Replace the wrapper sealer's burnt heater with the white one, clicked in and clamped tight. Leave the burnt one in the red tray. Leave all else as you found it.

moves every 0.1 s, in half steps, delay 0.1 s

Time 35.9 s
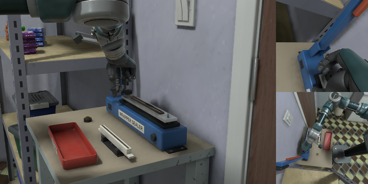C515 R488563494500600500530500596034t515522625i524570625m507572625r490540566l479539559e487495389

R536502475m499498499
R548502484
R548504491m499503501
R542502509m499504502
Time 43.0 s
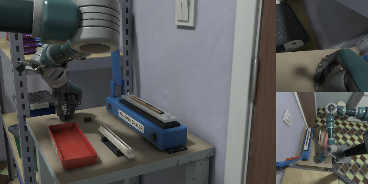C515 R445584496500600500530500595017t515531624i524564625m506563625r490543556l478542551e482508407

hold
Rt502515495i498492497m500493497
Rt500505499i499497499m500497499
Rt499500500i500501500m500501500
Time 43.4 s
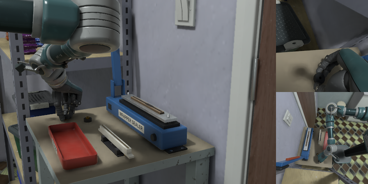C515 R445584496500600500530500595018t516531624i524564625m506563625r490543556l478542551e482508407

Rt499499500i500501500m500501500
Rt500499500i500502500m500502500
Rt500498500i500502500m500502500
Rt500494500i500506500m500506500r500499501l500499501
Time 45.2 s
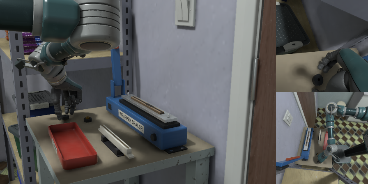C515 R445580496500600500531500595046t515517624i524577625m506578625r490540566l478539559e482507407

R526426491500520500500
R552430483499526498500
R575442474499530498500
R592460466500532500500
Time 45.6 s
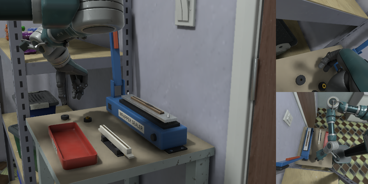C515 R455566493500600500547500588050t515514624i524579625m506579625r490540566l478539559e485497401

R599474466500532500500
R599484466499532498500
R599484466499532498500
R599484466500532500500
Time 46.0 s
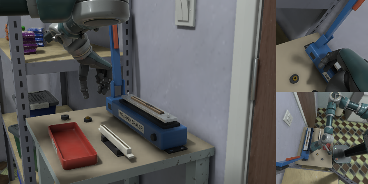C515 R476561485500600500566500575050t515514624i524579625m506579625r490540566l478539559e487494390

R602484466500532500500
R599488466499530498500e502490466
R598490467499530498500e501490474
R592498469499530498500
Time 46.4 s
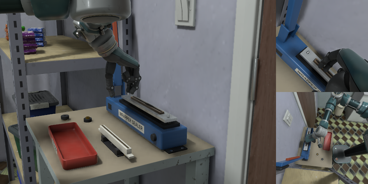C515 R497558478500600500581500559050t515514624i524579625m506579625r490540566l478539559e487492382

R581510472500526500500
R553528480502520499500
R527542490500514497500t500504500i500498500m500498500
R508542497t500506500i500495500m500495500
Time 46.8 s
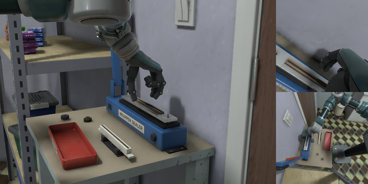C515 R510564473500600500589500546049t515515624i524579625m506579625r490540566l478539559e487495380

R500530500
R496516501500500500500t500504500i500496500m500495500
Rt500503500i500496500m500495500
Rt500501500i499500500m500499500
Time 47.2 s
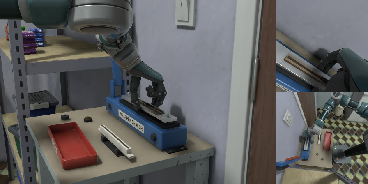C515 R510568473500600500589500545037t515521624i524573625m506573625r490540566l478539559e487497381

Rt501508499i499496500m500497499r500501498l501500498
Rt501517496i499493499m500493498r500500497
Rt502523494i499489498m500489497l501501497
Rr500500497
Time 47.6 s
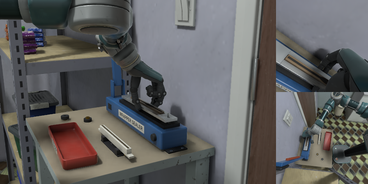C515 R510568473500600500589500545033t515523624i523572625m506572625r490540564l479539558e487497381

Rt502522494i499488497m499488496r500500497l501500498
Rl500500498
Rr500500497l500500498
Rt502523494l500500498
hold
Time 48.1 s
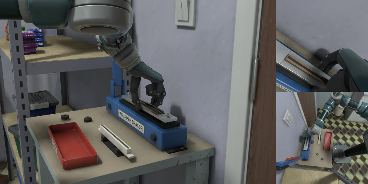C515 R510568473500600500589500545032t515524624i523571625m506571625r490540560l479540554e487497381

Rm500489497r500501497l500501498
hold
hold
R497496500
R496492501r500501499l500501499
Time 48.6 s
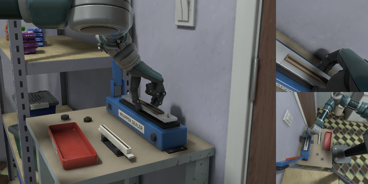C515 R510568473500600500589500545032t515524624i524571625m506571625r490541557l478541552e487497381

R496486501
R496480501
R497484500r499502499
hold
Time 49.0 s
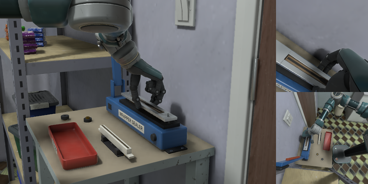C515 R510565473500600500589500545032t515524624i524571625m506571625r490542556l478542551e487496380

hold
hold
R498492501
R498482501
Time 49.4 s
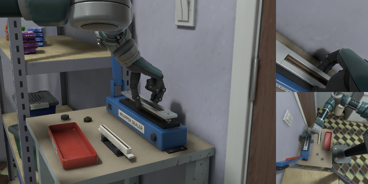C515 R510565473500600500589500545032t515524624i524571625m506571625r490543556l478542551e487496380

R498462501
R492448499
R474452495500494500500
R450472490500488500500
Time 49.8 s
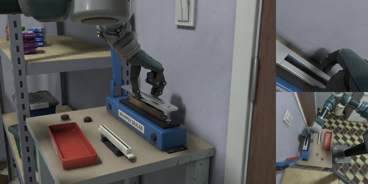C515 R510559473500600500589500545032t515524624i524571625m506571625r490543556l478542551e487493380

R422490489500480500500
R397502492500474500500
R386508508500472500500
R386508528500470500500e499498536
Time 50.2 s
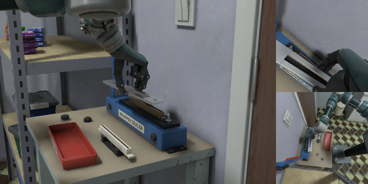C515 R493556471500600500581500558032t515524624i524571625m506571625r490543556l478542551e487492376

R390506547498470501500
R396510555498470501500
R405528556500472500500
R417548550500472500500
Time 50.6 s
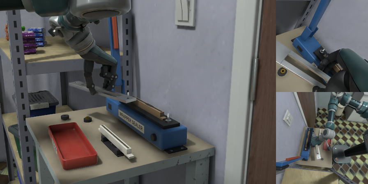C515 R471558481500600500567500574032t515524624i524571625m506571625r490543556l478542551e487492389

R438568537500474500500
R460578523501476502500
R478576511501480502500
R491564504500484500500
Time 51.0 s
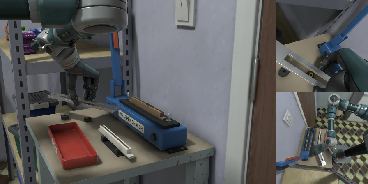C515 R461570488500600500555500584032t515524624i524571625m506571625r490543556l478542551e486499396

R497546502
R497530502
R498514501
hold
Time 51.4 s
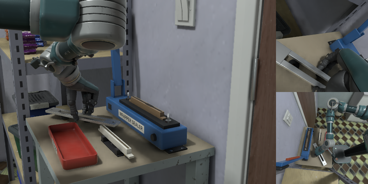C515 R460581488501600500549500587032t515523624i524571625m506570624r490543556l478542551e485505397

hold
R496508498t501512497i499495499m500495499
R496510498t500501500i500501500m500500501
Rt500499500m500501500
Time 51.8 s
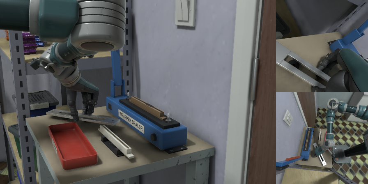C515 R460581488501600500549499587033t516522624i523571625m506570624r490543556l478542551e485506397

Rt500499500i500502500m500502501
Rt500499500i500503500m500503501
Rt500499500i500503500m500505502
Rt500495499i500505500m500509502r500498504l501498502
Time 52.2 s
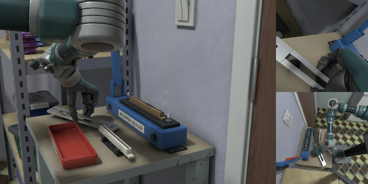C515 R460581488501600500549499587037t516520625i523573625m506570623r490543556l478542551e485506397

Rt500496500m501511503l501498503
Rm501513504r500498507l501498505
R499500498t500506500i500496500m501503503r500499508l500499507
R499482498498502501500i500490501m500500503
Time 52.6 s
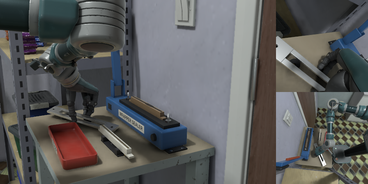C515 R460581488501600500549499587044t515516625i523577625m506572623r490541561l479539555e485506397

R506458498498508501500m500498502
R521432494500516500500t499505500i500496500m500495500
R542422486500524500500i500498500m500495500
R568432477500530500500t499500500m500499500
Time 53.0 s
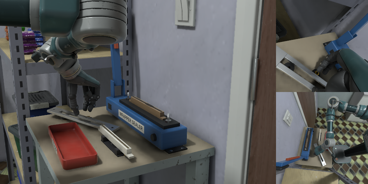C515 R463572487501600500555500584031t515523624i523568625m506570625r490540566l478539560e486499394

R591448472500532500500t501509498i500494499m500495499r500500498l501500499
R603464468500532500500t500501500i500499500m500499500r500499500l501500500
R606474468500530500500i500502500e504478455
R606480468499530498500t500497501i500503500r500500501
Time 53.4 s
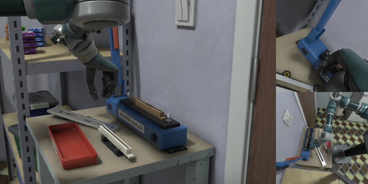C515 R482562481500600500572500569023t515528624i523565625m506567625r490540566l479539559e487494385

R604484469499530498500
R597492470500530500500
R585502474500528500500
R560524483499520498500
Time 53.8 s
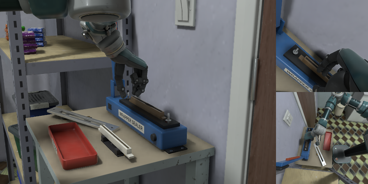C515 R503559474500600500585500553027t515525624i523568625m506567625r490540566l479539560e487493379

R533540490499514498500t500505500i500497500m500496500
R510542497t500510500i500492500m500492500
R500530500t500505500i500490500m500495500
Rt500505500i500496500m500495500
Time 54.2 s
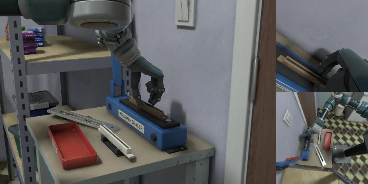C515 R510566472500600500589500545016t515531625i524563625m506562625r490540566l479539560e487497380

Rt500501500m500499500
R496500501t501513496i499495498m500494497r500500498l500500499
Rt502524490i498489496m499488494r500500497l500500497
Rt505537480i497481492m499481490
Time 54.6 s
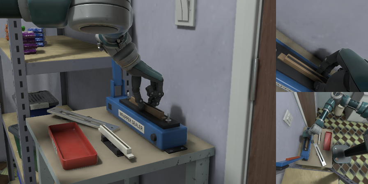C515 R510567473500600500589500545011t515535624i523561625m506560625r490540566l479539560e487497380

Rt506539476i497479490m498479488r500500497l501500497
Rt506539477i497478490r500500497l501501497
Rm495479489
R494498502500500500500r500500497l500501498
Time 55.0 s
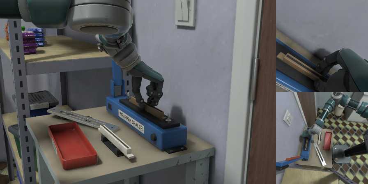C515 R510568472500600500589500545007t516537623i522559625m509559624r490540562l479540555e487497381

R497498500l500500498
Ri502478490r500501497l500500498
hold
R499496498r500501498l500501498
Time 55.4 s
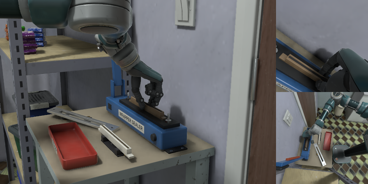C515 R510568473500600500589500545007t515537623i522559625m505559625r490540559l479540553e487497380

R496492501i495480491r500501498
R494488502
R496484501
R499478498i501478490r500502499l500501500
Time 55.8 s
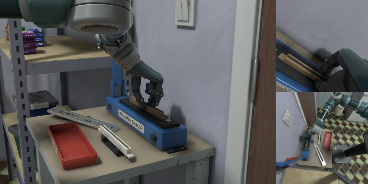C515 R510568473500600500589500545007t515537623i519559625m505559625r490541557l478541551e487497381

R498476497
R500484500t506539477i503477490
R500486503i504476489m501483491
R497488502t500539477m501485491
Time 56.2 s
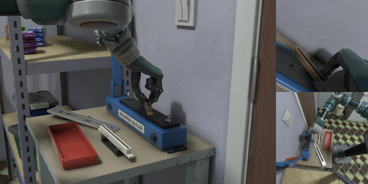C515 R510564472500600500589500545005t519538623i517560625m504555624r490543556l478542551e487495380

hold
hold
Rt498539477
Ri500477490m504486492
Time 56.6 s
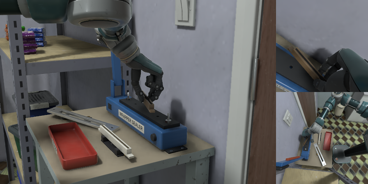C515 R510563472500600500589500545005t519537623i520560625m501555623r490543556l478542551e487494380

R489488496t495532483i501481492m505489494
R479472488t494527487i501484494m504491496
R456470475500502500500t493523489i500486494m502491495
R433486460500504500500t494520492i499489496
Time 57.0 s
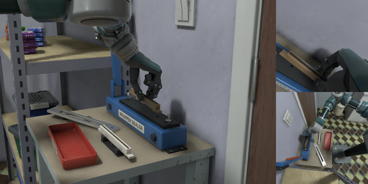C515 R508560471500600500589500545007t516537623i524559625m506560626r490543556l478542551e487493378

R416504451t497517493i499491497m500486493
R412510446500504500500t499516494i499493498
R411514444t501517494i499496499m500487494e497502470
R410514447498504501500t501517494
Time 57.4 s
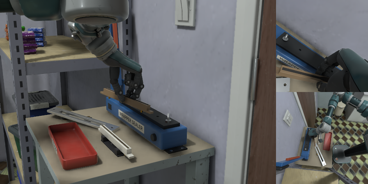C515 R493560462500600501590500543008t510536623i524556624m506561626r490543556l478542551e487493371

R410514447498504501500t502516494i499497498
R410516447
R417518450500504500500
R424520455
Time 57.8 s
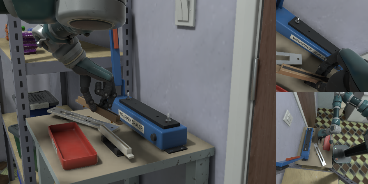C515 R475563451500600500591500541008t511536623i523557624m507561626r490543556l478542551e486495368

R435522464t502515495m499488495
R448526471498502501500
R467528482t502515495e500518510
R481530492e500516507
